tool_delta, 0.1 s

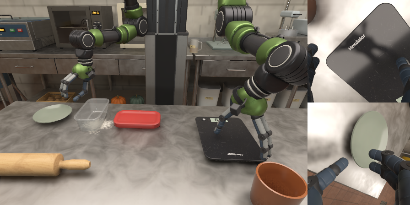R -348 328 688, -42 74 -52, -47 -67 -57, 33, tips 0 -26 146, 12 24 146, -12 24 146. L 240 333 407, -3 99 -11, -61 7 79, 126, tips 0 72 146, 12 -72 147, -12 -72 147. Camera 387, 0 46 89, 100 0 0

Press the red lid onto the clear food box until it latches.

R479527469500495505532t500484500i500516500m500517500 L537532484501517500491t500491502i500508502m500508502
